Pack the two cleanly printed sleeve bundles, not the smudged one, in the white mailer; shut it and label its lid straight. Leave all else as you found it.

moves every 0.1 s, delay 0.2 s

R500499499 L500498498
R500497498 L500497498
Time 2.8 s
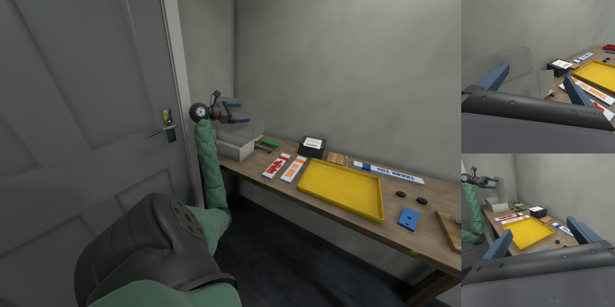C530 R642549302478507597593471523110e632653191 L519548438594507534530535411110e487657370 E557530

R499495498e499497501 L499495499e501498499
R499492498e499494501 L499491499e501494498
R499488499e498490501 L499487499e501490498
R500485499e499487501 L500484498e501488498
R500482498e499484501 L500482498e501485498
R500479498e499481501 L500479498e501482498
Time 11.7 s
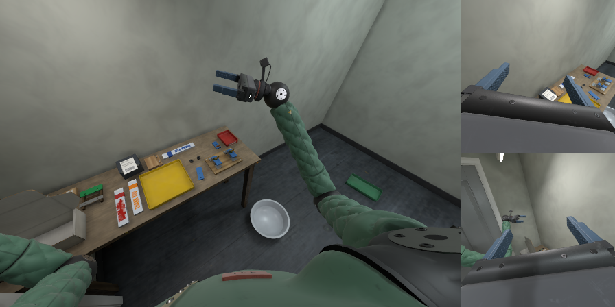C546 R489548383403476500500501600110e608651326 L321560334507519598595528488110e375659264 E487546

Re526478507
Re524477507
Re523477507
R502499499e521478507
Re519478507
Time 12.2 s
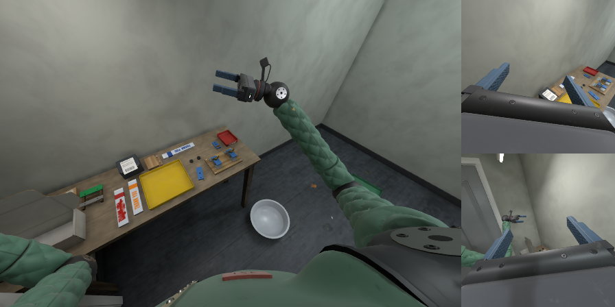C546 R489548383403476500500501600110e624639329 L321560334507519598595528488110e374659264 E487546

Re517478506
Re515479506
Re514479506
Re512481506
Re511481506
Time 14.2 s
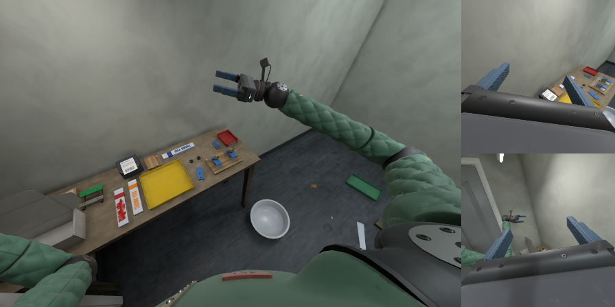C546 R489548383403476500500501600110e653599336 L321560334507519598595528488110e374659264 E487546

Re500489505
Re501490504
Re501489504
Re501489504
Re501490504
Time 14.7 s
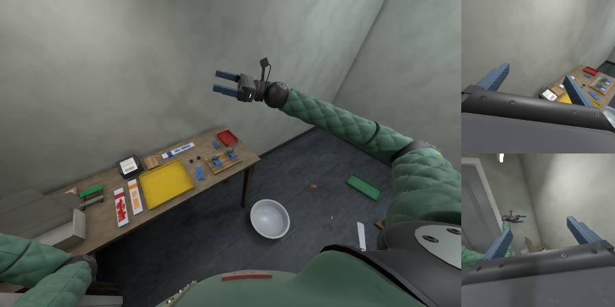C546 R489548383403476500500501600110e655592337 L321560334507519598595528488110e374659264 E487546

Re499490505
Re499489505
Re501489504
hold
Re500490504
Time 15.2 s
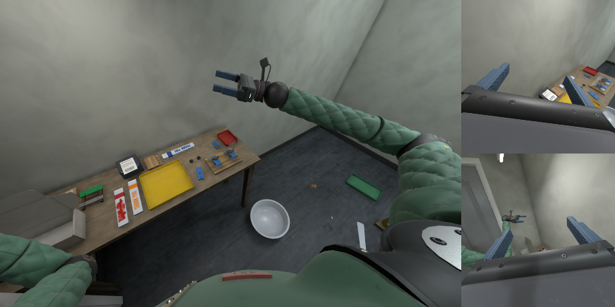C546 R489547383403476500500501600110e657586337 L321560334507519598595528488110e374659264 E487546

R502500498498499501460e500492503 L503501501
R507502496493496507460e499512497 L512511510497501499500
R512506494488494513460e496533491 L521522519495502498500
R514509494485493517467e493544488 L528527524493503497500
R515510496483493517500e490550486 L531529525493503497500
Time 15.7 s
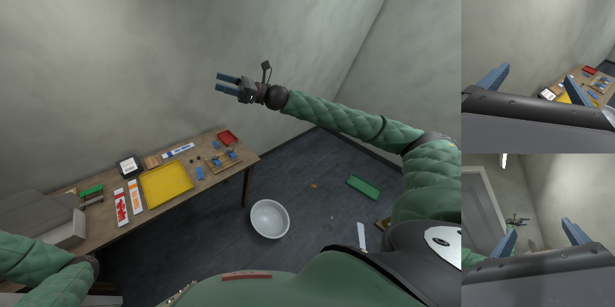C546 R491549383405470498496508600080e659584337 L324563337508522597595526486110e376660264 E487546

R514512498481493518500e487551485 L533531524493502498500
R513513499480493518500e485551484 L534532524493502498500
R512513500479493518500e483549484 L536531524492502498500
R511515500479493518500e482548483 L536532523491502498500
R510516501479493518500 L537532522492502498500
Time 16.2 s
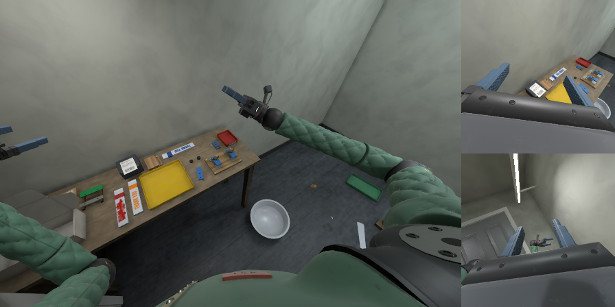C546 R497555382418442502477535591058e655607328 L340579350513534593596520479110e387666262 E487546

R509516503479493517500 L537532521492502498500e523509497
R507518505478494517500 L537533520492501498500e523509499
R506519506478494516500 L537532520491501498500e521508500
R504521506477495516500 L536533520491501498500e508506490
R504520507477495516500 L536533520491500498500e497503483
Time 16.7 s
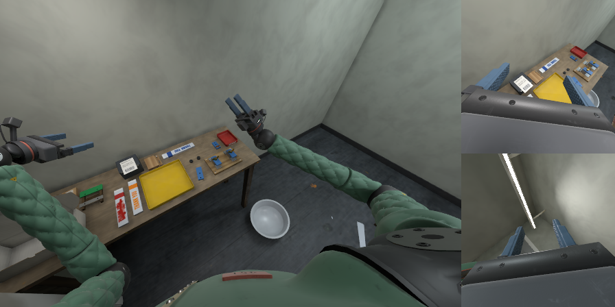C546 R502564384438424520452557567058e646630317 L359597363517547587596513474110e398672261 E487546

R502523506477495516500 L534535519490500498500e501504489
R502524507477496516500 L534536519489500498500e506503497
R502525508477497515500 L532534519490500499500e494499494
R500528509476497515500 L529534518490499499500e491499494
R499528508476498515500 L522528513492499499500e494499498
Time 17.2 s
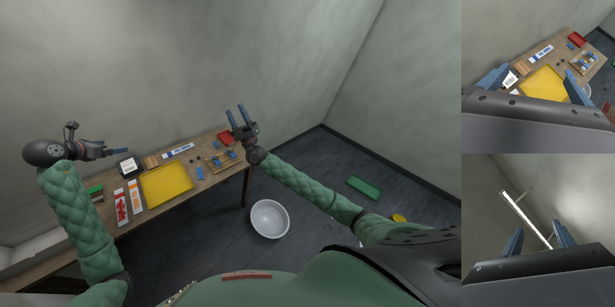C546 R504575388456423545433562540058e634651302 L376613373519560578596505472110e402675256 E487546

R498528508476499515500 L514518508494499499500e494498501
R498530508476499515500 L508510504e492497500
R497531508476500515500 L502502501499500500500e495497501
R497533507475502515500
R496534506476503514500e467514486
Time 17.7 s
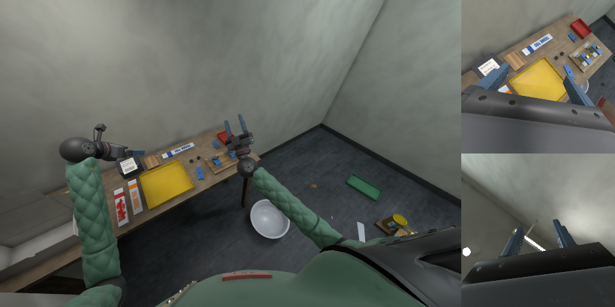C546 R504592394474442577414551509058e613671283 L387627380519569570596501473110e398674252 E487546

R496536506475504514500e475509496
R495536506475504514500e474508498
R495536504476505514500e467510494
R494537501476506513500e460512491
R493538499476508512500e455511490
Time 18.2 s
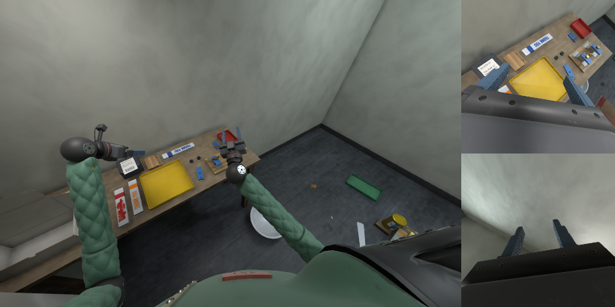C546 R501612398490476597404528497058e597679274 L387627380519569569596501473110e398674253 E487546

R493539497476510512500e449510488
R493540496476511512500e444509487
R493540494476511511500e442507487
R492540492477512511500
R493540489477514510500
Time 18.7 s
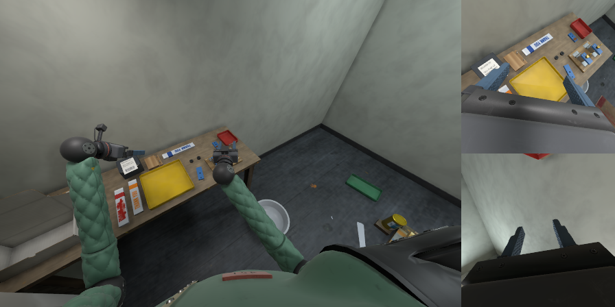C546 R498633397506519598400506505058e574684266 L387627380519569569596500473110e398674253 E487546

R493542486477515509500
R492540483478516508500
R493538482479516507500e462495503
R492535482480515506500e478495515
R495528486484512505500e485496515
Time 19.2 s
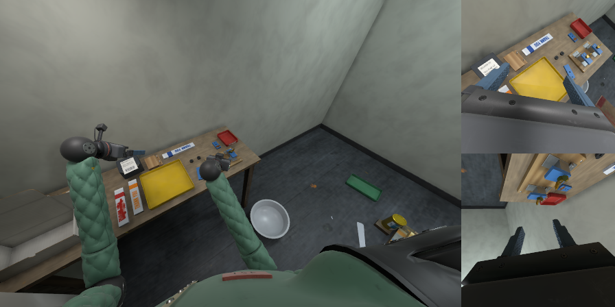C546 R493654391523558578405497531058e545685258 L387627380519569569596500473110e399674253 E487546

R497518490489509504500e488497510
R499509494493505502500e493498509
R500502497e497499507
R501500498
hold
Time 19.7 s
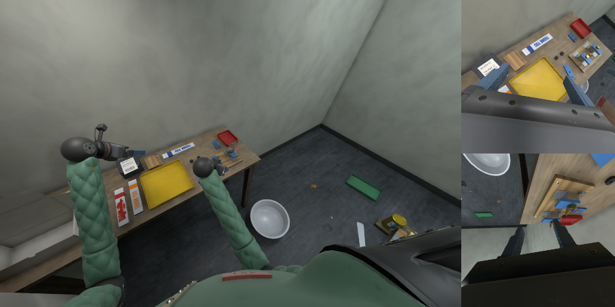C546 R491666385531574559411500546058e539683261 L387627380519569569596500473110e399674253 E487546

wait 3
R502498500 L503497499
R503498500
hold
hold
R501498499
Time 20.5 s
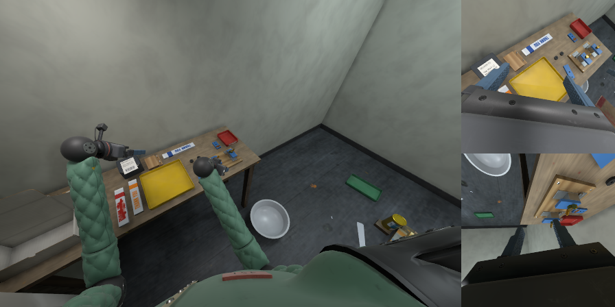C546 R491666385531575559411500546058e539683262 L388626380519569569596500473110e399674253 E487546

hold
Re507500510
Re515500517
Re514500516
hold
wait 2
